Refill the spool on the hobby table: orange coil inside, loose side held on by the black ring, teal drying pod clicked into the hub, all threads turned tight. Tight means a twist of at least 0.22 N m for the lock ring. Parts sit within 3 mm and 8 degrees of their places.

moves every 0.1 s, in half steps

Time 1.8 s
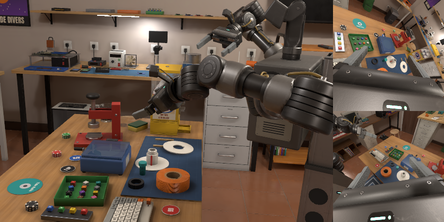C516 R543540589433545441430487570110e591516691 L488571509441546566550457575110e575546419

R500502500 L500502500
B500500506
B500500521
L500504498 B500500538
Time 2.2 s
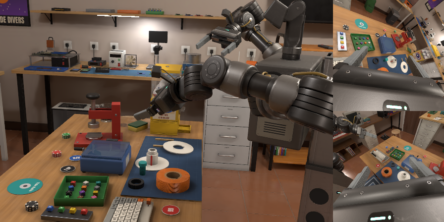C516 R542540587435545438427487567110e589516690 L490571504438546564548457577110e578546418

B500500546
L503504494 B500500537
L502502498 B500500520
hold
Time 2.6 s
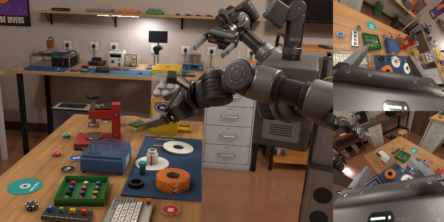C516 R540540578441545433421487561110e575516686 L496572491433546558541457581110e594546414

L499500508
hold
hold
hold
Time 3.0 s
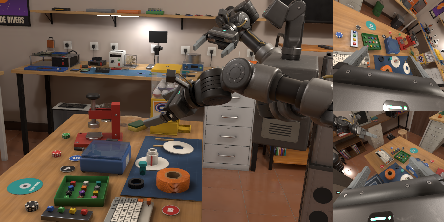C516 R540540579441545433422487561110e575516686 L496571492433546558541457581110e593546414

hold
hold
R499512510501502496500 L494506511500500498500
R493524517503506492500 L486512524499502496500
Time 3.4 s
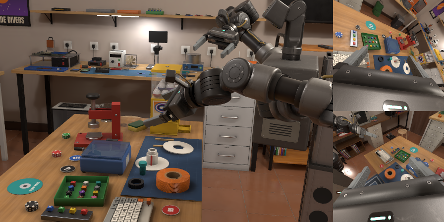C516 R540541580441546434422488561110e575517686 L495572494433546558540457581110e592546414

R487548534507510483500 L473524547499504492500
R481566550507514477500 L462532565498504488500
R477580563510520471500 L454538582496504483500
R476582569510522471500 L452538590494506483500
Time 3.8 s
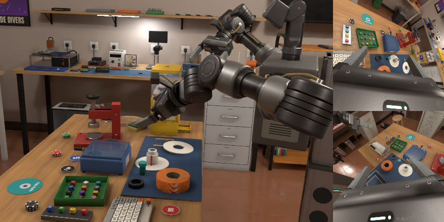C516 R536553590443559443428496569110e576520690 L488577507440553559539455580110e571546415

R481576562510520473500 L461534583494506483500
R485564550509518479500 L472530569496504485500e315630562
R485558544509518481500 L475526559496502487500e327620580
R485564550511520479500 L478528569492504487500e337580603
